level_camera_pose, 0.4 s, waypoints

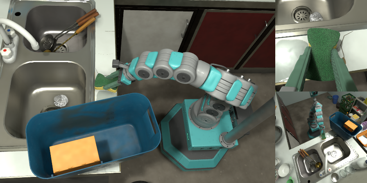R -29 990 550, -62 78 10, 15 0 99, 37. Camera 1816, 9 88 46, 100 -10 0
R493747388438578510515500599037

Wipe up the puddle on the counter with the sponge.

R493748376439579494491500600035
